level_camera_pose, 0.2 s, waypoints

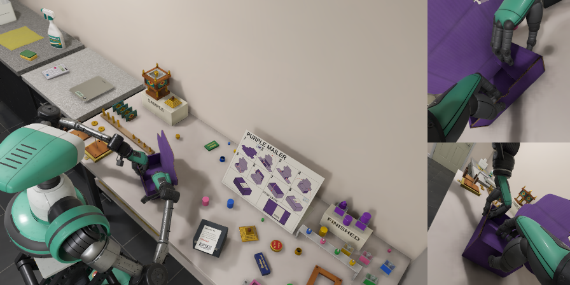R -191 1350 1044, -14 93 35, -35 -38 86, 47, tips 15 16 124, 21 78 125, 4 78 125, -12 79 122, -28 80 109. L -281 1364 1133, -6 100 -3, -98 -6 -17, 0, tips 15 -40 124, 21 -53 126, 4 -50 123, -13 -47 121, -27 -49 109. Base. Camera 2267, 4 71 71, 100 -5 0
R452838511486593535465462586047t500500500i500500500m500500500r500500500l500500500 L430841533494600497402494483000t500500500i500500500m500500500r500500500l500500500 B500500500

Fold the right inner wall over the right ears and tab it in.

R452839511488594531465467588028t501508499i500498500m500498500r500495500l500495500 L430843533493600497402492482000t502467483i497526487m500503499r501502499
